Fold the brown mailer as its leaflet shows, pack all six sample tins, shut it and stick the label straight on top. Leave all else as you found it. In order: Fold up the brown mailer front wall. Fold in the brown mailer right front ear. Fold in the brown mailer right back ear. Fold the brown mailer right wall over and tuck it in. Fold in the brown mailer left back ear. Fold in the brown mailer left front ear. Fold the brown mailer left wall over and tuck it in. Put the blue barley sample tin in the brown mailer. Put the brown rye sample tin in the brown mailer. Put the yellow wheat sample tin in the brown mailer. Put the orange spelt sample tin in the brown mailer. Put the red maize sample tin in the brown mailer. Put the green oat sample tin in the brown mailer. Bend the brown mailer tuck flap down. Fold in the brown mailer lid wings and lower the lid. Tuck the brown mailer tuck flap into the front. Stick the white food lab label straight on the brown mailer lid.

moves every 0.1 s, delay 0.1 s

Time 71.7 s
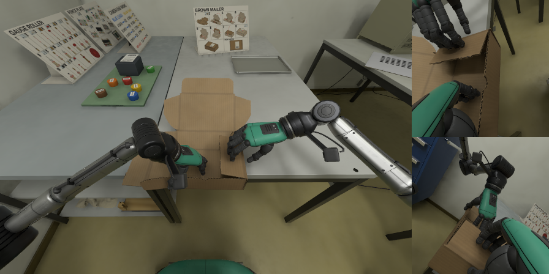C548 R527594314468595500405468498040t515519624i521575626m504574625r487575622l473577609e609575250 L485609305480597488420477444096t515509623i520396625m504393625r487393622l472396602e404581260 E500534

Ri500498499
L500497499496501502500
L500485498497500502500
Ri500501500m500501501 L501467498498497500500t499500500m501501501
L501454496499495499500t501504500m498501500
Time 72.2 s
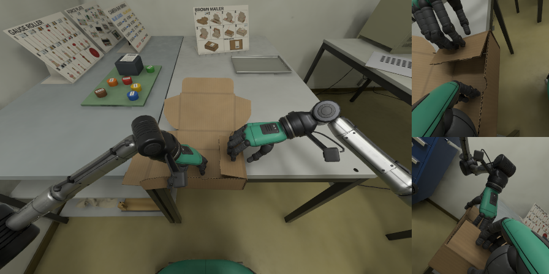C549 R527594314468595499405468498040t515519624i521573625m504575625r487575622l473577609e609575250 L485607304479597486421475445096t513507623i521396625m506392625r487393622l472396602e405581260 E500534

L500464496500496500500t502505500
Ri500501500 L500485498
Rm501500500 Lm499500500
hold
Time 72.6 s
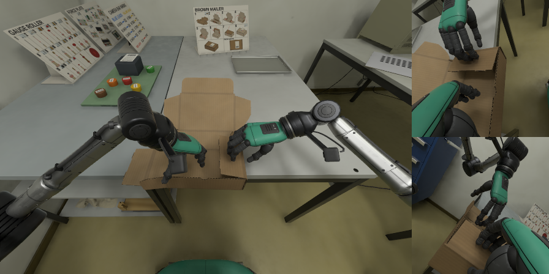C549 R527594314468595500405468498040t515519624i521574625m504575626r487575622l473577609e609575250 L485593302481597485423476440096t514512623i521396625m505393625r487393622l472396602e406578265 E500534

L500500500
R500501499
L501493505501498499500t500496501i500504501m500505500r500505500l500503502
L503477518504492496500t500490502i500510501m500510500r500510500l500507504
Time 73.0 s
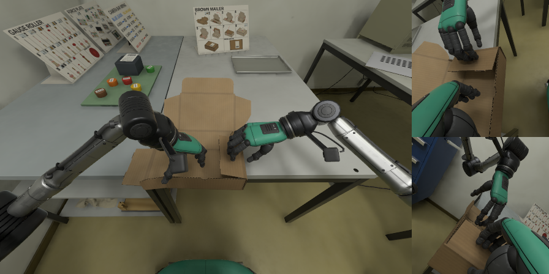C549 R527594314468595500405468498040t515519624i521574625m504575625r487575622l473577609e609575250 L485593302481597485424475440096t515512623i521396625m504393625r487393622l472396602e407578265 E500534

L504462529507488493500t500489501i501511500m500512500r500511499l500508504
L505456534508487493500t500487500m500512500r500510499l500509504
L506458536508486493500t500490500i500507499m500512500r500511500l500509504
L509462538507487493500t500489500i500511500m500512500r500513500l500508503
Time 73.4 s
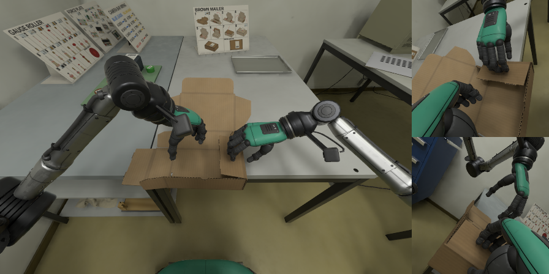C549 R527594314468595500405468498040t515519624i521574625m504575625r487575622l473577609e609575250 L487578315491599492433488427075t515498624i521408625m504407625r488406621l472405607e410575271 E500534

L511467542507488494500t500487500i500512500m500512500r500513500l500511502
L513476546507490495500t500488500i500512500m500512500r500512500l500513500
L516485549506491496500t500490500i500505500m500505500r500505500l500510500
Rm500500501 L518493551505492497500t500498500i500505500m500505500r500505500l500503499
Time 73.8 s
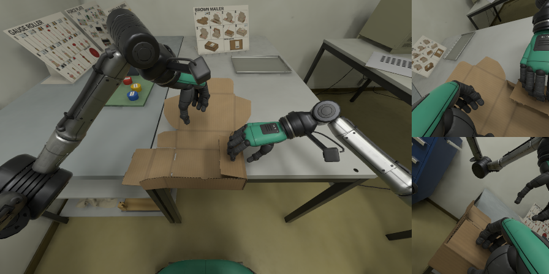C549 R527594314468595500405468498041t515519624i521574625m504575625r487575622l473577609e609575250 L492566333500600500446500416047t515484625i521422625m504422625r488422622l472420609e418569280 E500534

L519497552505493498500t500498500l500502500
L519500552504494498500t501495499i500504499m500503499l500501500
Rm499500500 L519501552504495498500t500500499i500501500m500501500
L520501552505495498500t500499500
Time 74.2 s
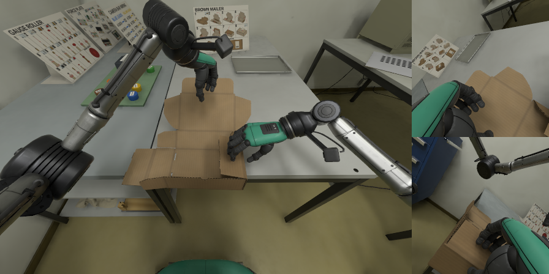C549 R527594314468595500405468498040t515519624i521574625m504575626r487575622l473577609e609575250 L500564355503600505454506411039t515480624i521426625m504426625r488425621l472423609e429563287 E500534

L519501552505494499500
L518502553505494499500
Rm500499500 L515504552504495498500
L510508549e531471507
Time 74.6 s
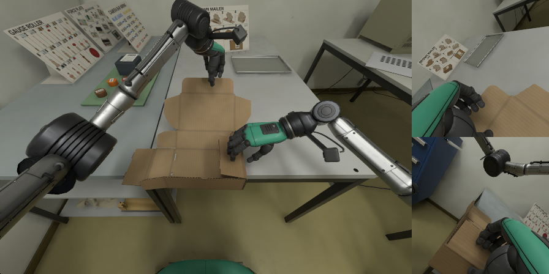C549 R527594314468595500405468498040t515519624i521574625m503575625r487575622l473577609e609575250 L508564378505599510461511408040t515480624i521426625m504425625r488425621l472423609e443555292 E500534

L505513544e528466505
L501521531503499500500e518478502
L499528515e504496501
Rm501499500 L499526496e483512500
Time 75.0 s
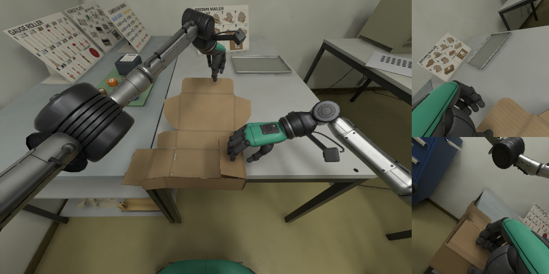C549 R527594314468595500405468498040t515519624i521574625m504575625r487575622l473577609e608575250 L510571393505599512463513408039t515480624i521426625m504425625r488425621l472423609e455542294 E500534

L498517483e471520500
L499508483
Rm500499501
hold
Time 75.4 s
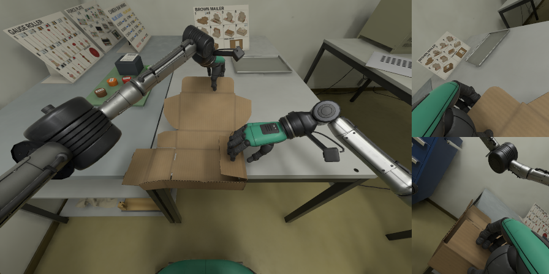C549 R527594314468595499405468498040t515519624i521574625m504574625r487575622l473577609e609575250 L510577388505599513463515408040t515480624i521425626m504425625r488425621l472423609e447548294 E500534

L500501499
Li500502500
hold
L500499499
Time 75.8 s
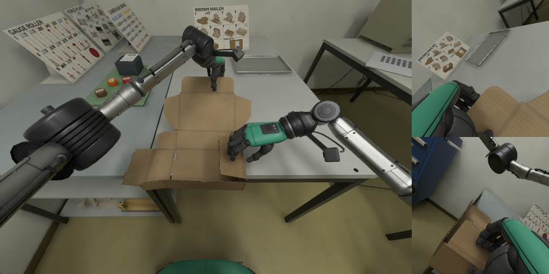C549 R527594314468595500405468498040t515519624i521574625m504574626r487575622l473577609e609575250 L510577388505599513463514408040t515480624i521424626m504425625r488425621l472423609e446548294 E500534

L500489489i500503500
L499477478
Rm500499500 L498472470i500504499
L498472469500501500500
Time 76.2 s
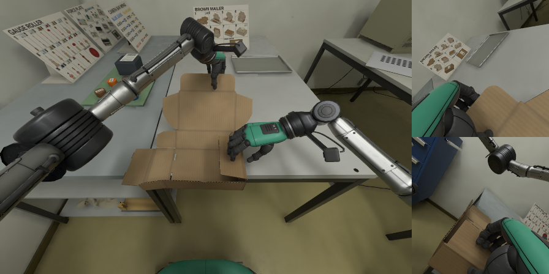C549 R527594314468595499405468498040t515519624i521574625m504574626r487575622l473577609e609575250 L509570382505599514464515408040t515480624i521425626m504425625r488425621l472423609e443548294 E500534

L499474468501501499500
L499475466502500499500
Rm500499499 L499477464502500499500i500499501
L499479465502500499500e482499497
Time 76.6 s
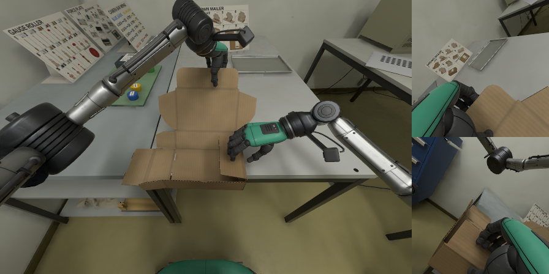C549 R527594314468595499405468498040t515519624i521574625m504574626r487575622l473577609e609575250 L509560368507598517463518409039t515480624i521427625m504425625r488425621l472423609e434550292 E500534

L499487477
Rm499500500 L499495491500500500500i500499500
hold
hold
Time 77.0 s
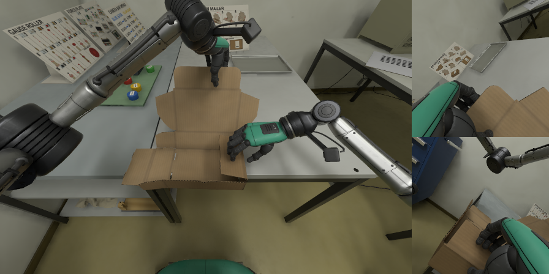C549 R527594314468595499405468498040t515519624i521574625m504574625r487575622l473577609e609575250 L509555360507598518464520409040t515480624i521426626m504425625r488425621l472423609e429549292 E500534

hold
hold
Rm500500501
Ri500500501
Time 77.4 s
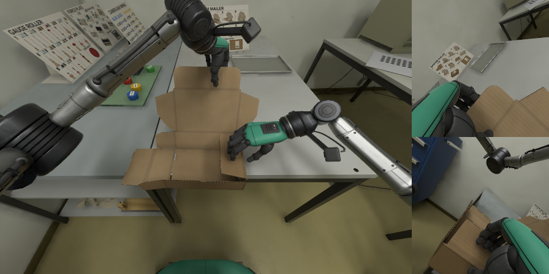C549 R527593314468595500405468498040t515519624i521574625m504574625r487575622l473577609e609575250 L509555360507598518464520409040t515480624i521425626m504425625r488425621l472423609e429549292 E500534

L500497494501500500500
L500493480502500499500
Ri500499500 L499490469503500499500
Rm500499501 L498490464503500499500i500501500
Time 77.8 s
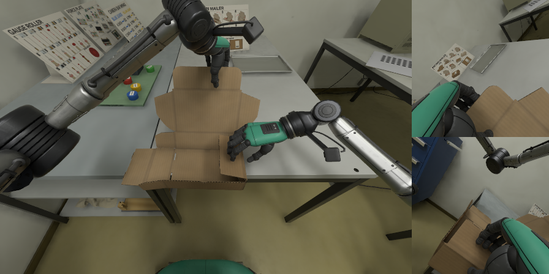C549 R527594313468595499405468498041t515519624i521575626m504575625r487575622l473577609e609575249 L509553355508598520464522409040t515480624i521425626m504425625r488425621l472423609e427550291 E500534

L498492463503500499500
Rm501499501 L499494463503501499500
L499496463502501499500e489502495
L499497462502500499500
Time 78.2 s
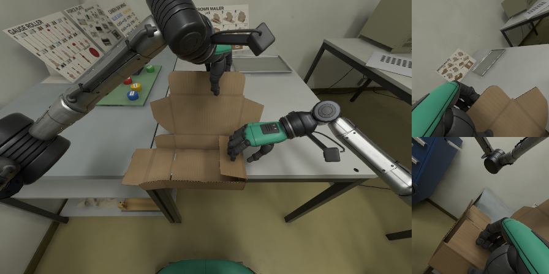C549 R527594314468595499405468498040t515519624i521574626m504575626r487575622l473577609e609575249 L508550340510596525464527411040t515480624i521425626m504425625r488425621l472423609e422552289 E500534

Rm500499500 L499498468502500499500
Rm500499499 L500500483
hold
hold
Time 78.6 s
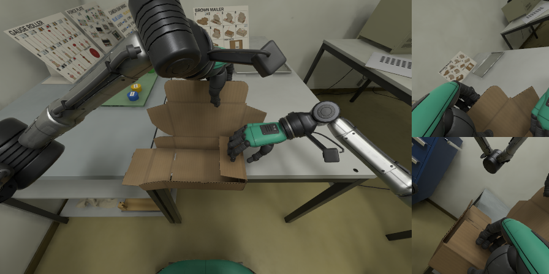C548 R527594314468595499405468498040t515519624i521574626m505574626r487575622l473577609e609575250 L508550330511595528464530412040t515480624i521425626m504425625r488425621l472423609e419554288 E500534

Rm499500500 Li501501499
R499502500500499499500
R497506499500497497500
R496510499500496495500 Li500501500
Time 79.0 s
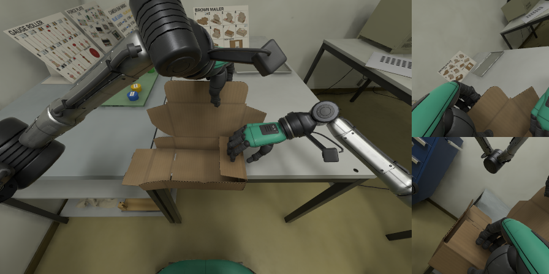C548 R527595314469595499405469497040t515519624i521574626m504574625r487575622l473577609e608575250 L508550330511596527464530411039t515480624i522426625m504425625r488425621l472423609e419553288 E500534

R496512500500496494500
R497509500501498495500 Li499500501
R499505499501499497500
Rm500502501
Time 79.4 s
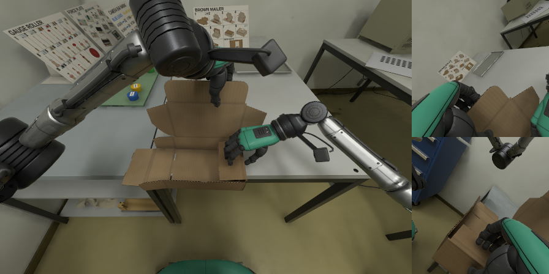C549 R526599314475597499403475493040t515519624i521574626m504573625r487575622l473577609e606575252 L508550330511596527464529411040t515480624i521426625m504425625r488425621l472423609e419553288 E500534

hold
Rm501502501
R499503500500500498500t500505500i500494500m501501501r500494500l500495500
R498507500500500494500
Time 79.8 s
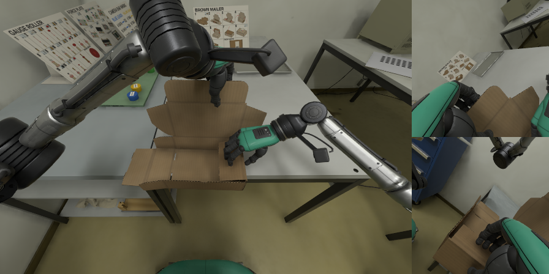C549 R526599314476597499403476493040t515519624i521574626m504575625r487575622l473577609e606575253 L508550330511596527464529411040t515480624i521426626m504425625r488425621l472423609e419553288 E500534

R498510500500500491500t500505500i500499500r500494500
R498511500501500489500t500501500i500497499m500499499r500495500l500495500
R498511500501500488500t500507499i500495499m500497499
R498510500501500487500t500506499
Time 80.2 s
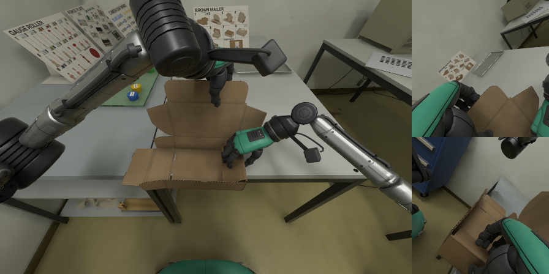C548 R526603314488599499401488493035t515523625i521570625m504575625r487568622l473570609e605575255 L508550330511596527464530411040t515480624i521426626m504425625r488425621l472423609e419553288 E500534

R499508500501500488500
R499507500501500489500t500507499i500497500m500498500r500499500l500498500
R500506500501500491500t500508498i500496499m500497499
R500504500501500493500t500509498i500496499r500498500
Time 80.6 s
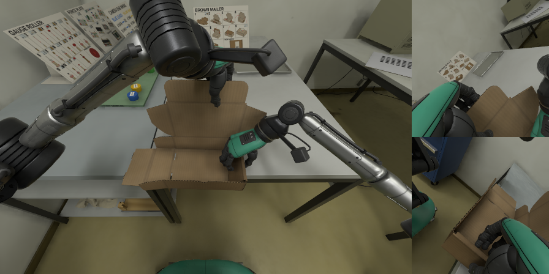C548 R526606314505600500400505493029t515526624i521567625m505572625r487566622l473568609e603574260 L508550330511596527464529411040t515480624i521426626m504425625r488425621l472423609e419553288 E500534

Rt500510498i500495499m500497500l500499500 Li500500499
R501502500500500500500t500510498l500499500
R502502500500500504500t501510498i499495499
R502502500500500506500t501511497i499493499m500498499r500498500l500498500
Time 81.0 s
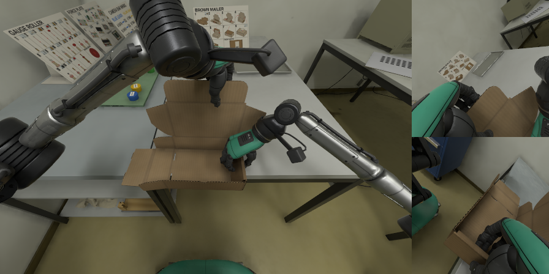C548 R527606314508600500401508493022t515530623i521565625m505569625r487564622l472566609e602574261 L508550330511596527464529411040t515480624i521425625m504425625r488425621l472423609e419553288 E500534

R502502500500500507500t501511497i499492498m500497499
R502502500499500508500t501512497i500491498
R503503500499500508500t501513497i500490498m500498500l500499500 Li501501501
R503503500499500507500t501514496i500489497m500498500
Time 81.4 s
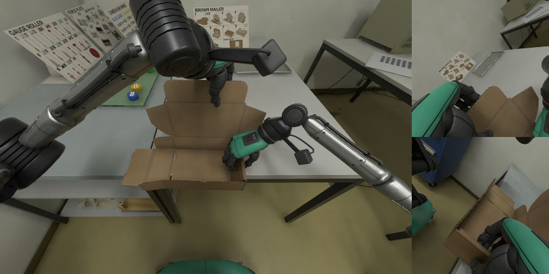C548 R527606314498600500400498493019t515531623i521565625m505566624r487563622l472564609e604574258 L508550330511596527464529411040t515480624i521425625m504425625r488425621l472423609e419554288 E500534

R503503500499500507500t501514496i499486497m500497500r501496498l500499500
R503503500499500508500t502515495i499484495m500496499r501495498l500498500e506500492 Li500501500
R503503500500500508500t502516495
R503504500500500507500t502518495i499484495m500496499r500497499
